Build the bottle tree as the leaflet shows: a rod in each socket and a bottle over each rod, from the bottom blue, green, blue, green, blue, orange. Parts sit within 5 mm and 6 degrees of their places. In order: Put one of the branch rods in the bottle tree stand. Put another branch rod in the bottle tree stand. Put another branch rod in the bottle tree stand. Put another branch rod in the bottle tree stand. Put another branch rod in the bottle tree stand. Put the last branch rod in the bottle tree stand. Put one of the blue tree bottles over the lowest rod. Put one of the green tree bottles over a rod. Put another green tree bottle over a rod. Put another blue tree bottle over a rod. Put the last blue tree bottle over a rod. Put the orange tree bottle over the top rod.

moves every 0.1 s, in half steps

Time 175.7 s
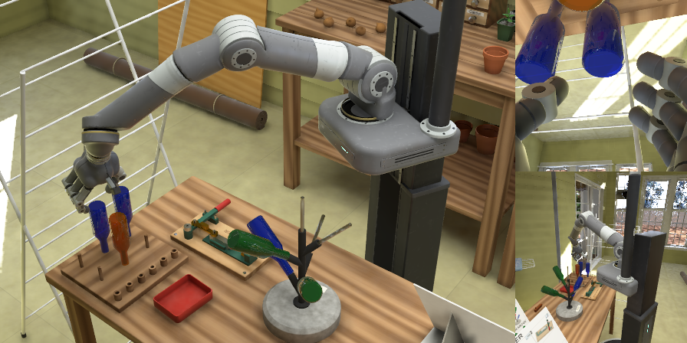C535 R386789643475591533418498442062t500456676i530541678m500542678r470542678e487675626

R499538497501500503500
R499550497
R501550498t500504500i500496500m500496500r500496500
R500544500t500512500i500488500m500488500r500488500
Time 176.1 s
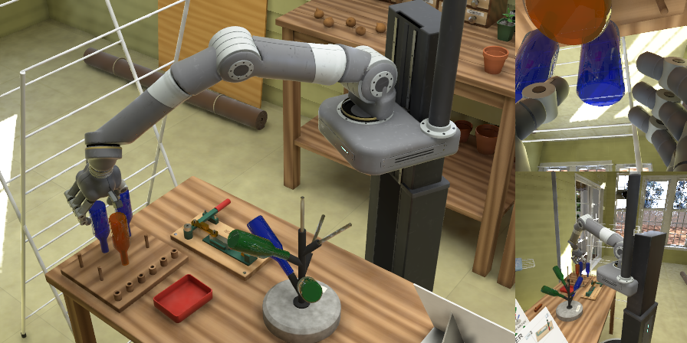C535 R386800642474590534418498442059t500458676i530540678m500540678r470540678e485681625

R499536502i500488500
R500522500t500512500i500488500m500488500r500488500
Rt500502500i500499500m500499500r500499500
Rt500512496i500497498m500494498r500497498
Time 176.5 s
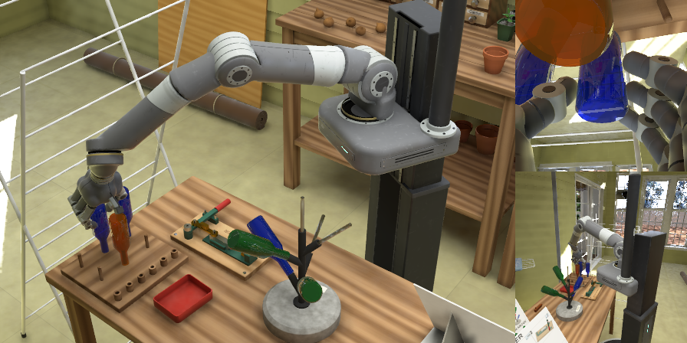C535 R386804642474590534418498442045t500466676i530529678m500534679r470530678e484684625

Rt500523492i500492497m500487496r500492497
Rt500528489i500488496m500483495r500488496
Rt500524491m500480494
Rt500524491i500488497m500470492r500490498
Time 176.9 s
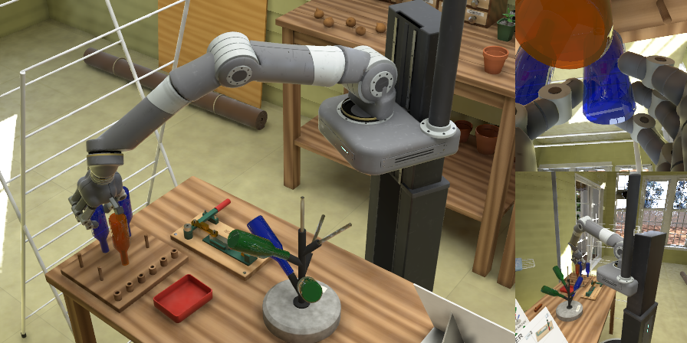C535 R385804642474591533418498442041t500473674i530524676m500537678r470522675e484684625

Rr500492499
Rr500493499
hold
hold
R500474500
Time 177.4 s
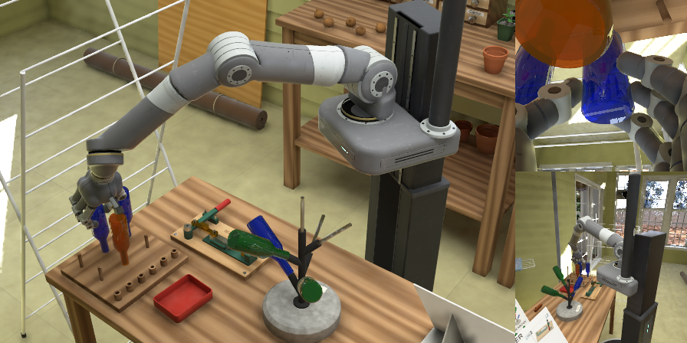C535 R386804642474591533418498442041t500472674i530522676m500536678r470519675e484684625

R500448500e514470498
R500426500e518458499
R502416501498504499500e519454506
R502406501492514499500
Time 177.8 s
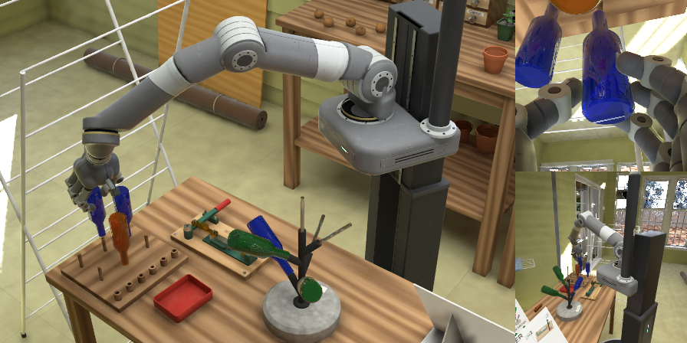C535 R386787642475591532417497444041t500472674i530522676m500536679r470519675e488675625

R504402500484522497500
R504400500479528497500
R504400500479530497500
R504402500479528497500
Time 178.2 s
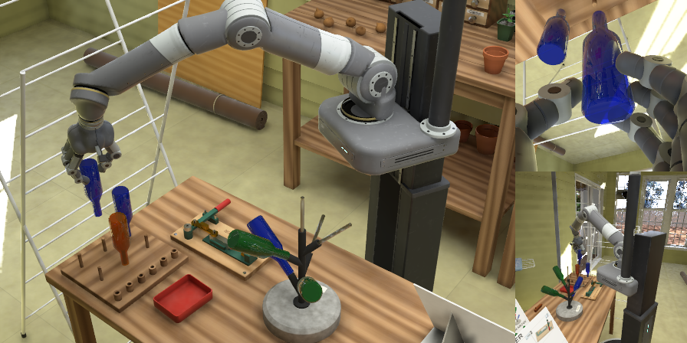C535 R387765642481595523408491463041t500472674i530522676m500536679r470519675e491665632

R505408498479528497500
R504426500484524497500
R503446499488516497500
R501472498495508498500
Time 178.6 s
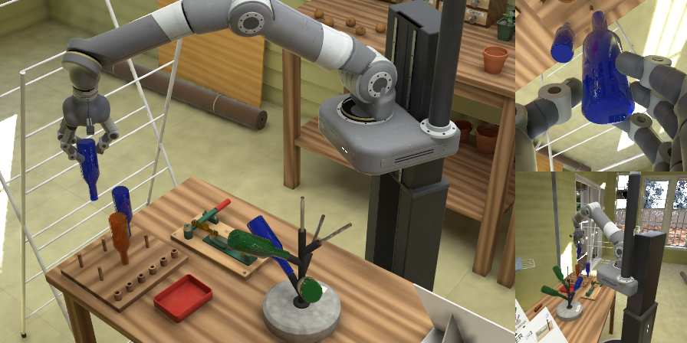C535 R388751641485598515403489478041t500472674i530522676m500536679r470519675e494659637

hold
hold
hold
hold
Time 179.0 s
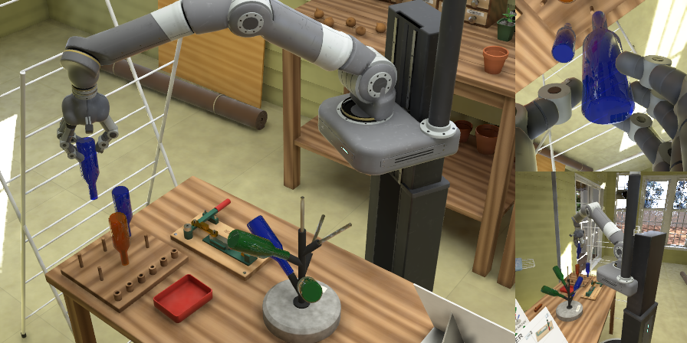C535 R388751641486598515403489479041t500472674i530522676m500536679r470519675e493659637

B495500500
B485500500
B474500500
B465500500
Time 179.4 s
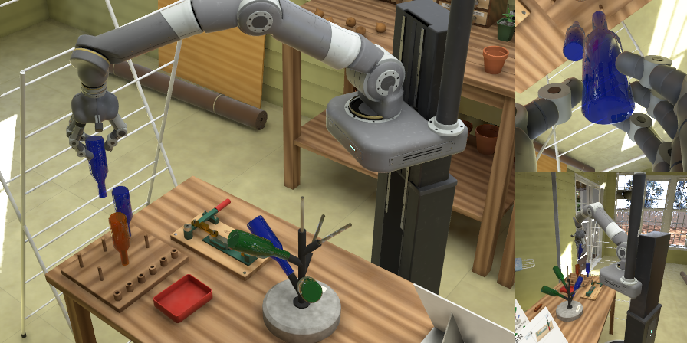C535 R395751645486598515403489479041t500472674i530522676m500536679r470519675e499659639

B457500501
B449500501
B443500500
B438500500
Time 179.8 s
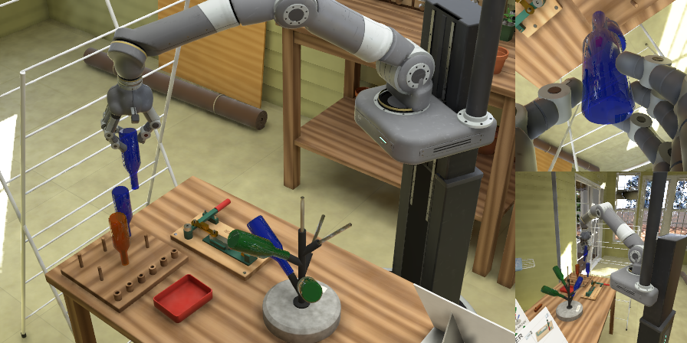C535 R417751653486598515403489479041t500472674i530522676m500536679r470519675e519659648

B435500500
B433500500
Rt500524492m500470491 B434500501
B436500501
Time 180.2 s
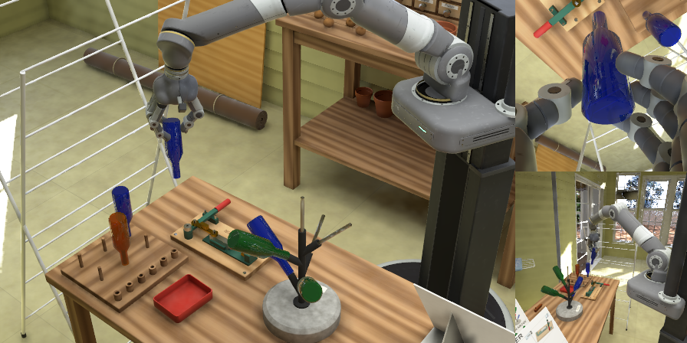C535 R444751664486598515403489479041t500472674i530522676m500536679r470519675e546659658

B440500500
B445500500
B452500500
B460500500
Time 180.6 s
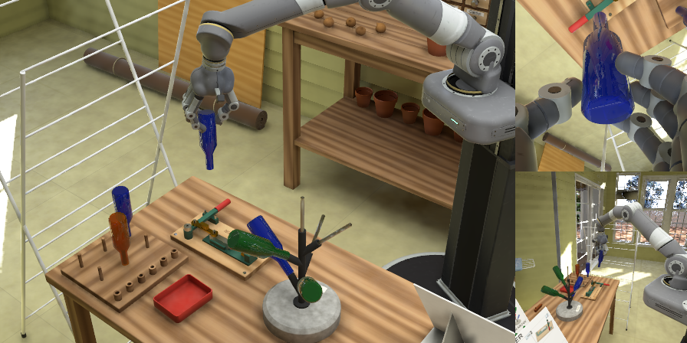C535 R466750673486598515403489479041t500472675i530521676m500536679r470519675e569659668

B469500500
B479500500
B489500500
hold
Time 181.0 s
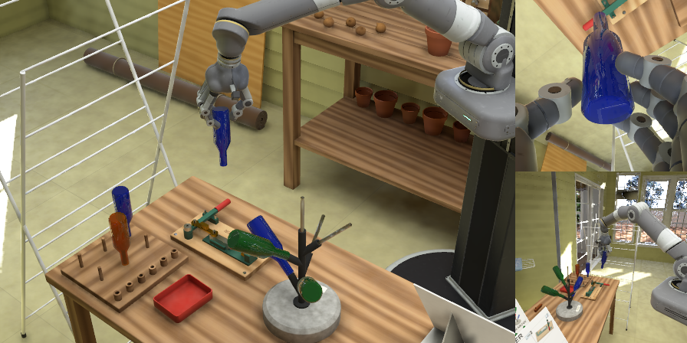C535 R473750676486598515403489478041t500472675i530521676m500536679r470519675e578659671

hold
hold
hold
hold
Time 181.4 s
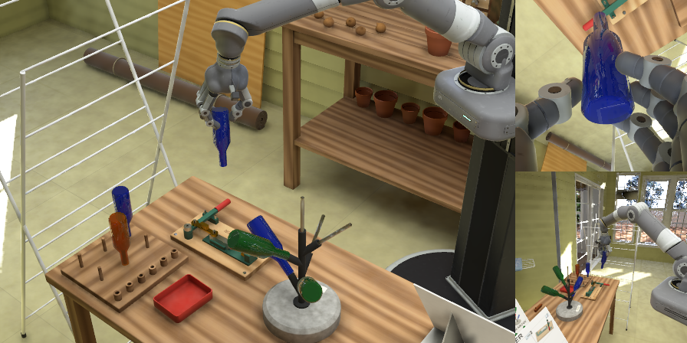C535 R473751675486598515403489478041t500472675i530521676m500536679r470519675e578659671

hold
R523500488494508499500
R547498477487516499500
R568496469485522500500
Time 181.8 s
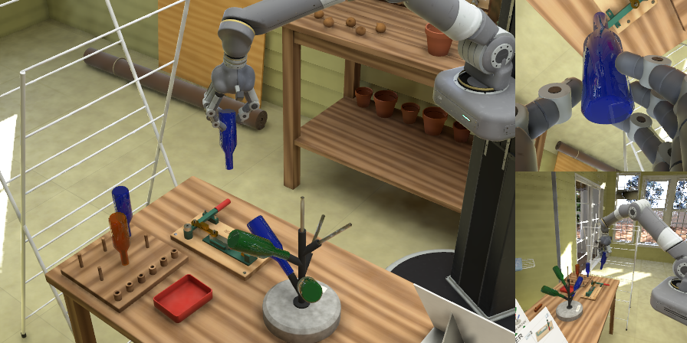C535 R479751672487599510402488487041t500472675i530521676m500536679r470519675e581655671

R578496463481526498500
R584498459479528497500
R586498460479528497500
R587498458477528497500
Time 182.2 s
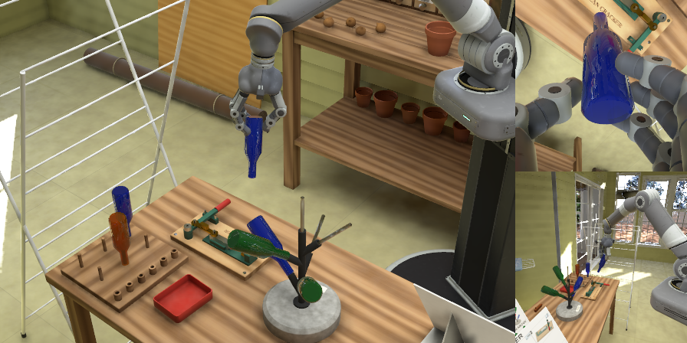C535 R498751663488599497401489510041t500472675i530521676m500536679r470519675e594643672

R587498458477530497500
R587500458477530497500
R589500459477528497500
R589498459478528495500
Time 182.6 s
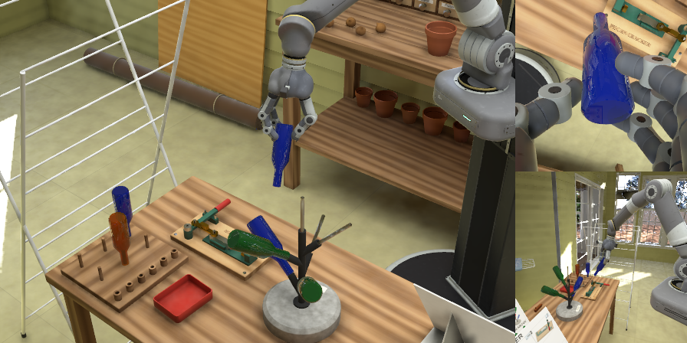C535 R517751653488598483406494534041t500472675i530521676m500536679r470519675e608633675

R586498460478528495500
R586500460477530497500
R587500458479530497500
R589498459479528497500
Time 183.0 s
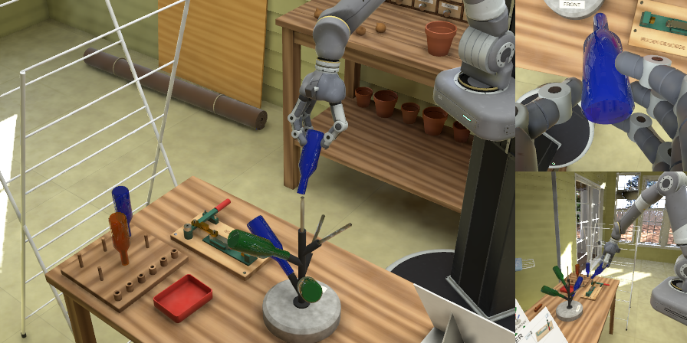C535 R536751643484594471416503555041t500472675i530521676m500536679r470519675e621626681

R589498459477528497500
R584500459477528497500
R575504459481526498500
R543516462487516499500
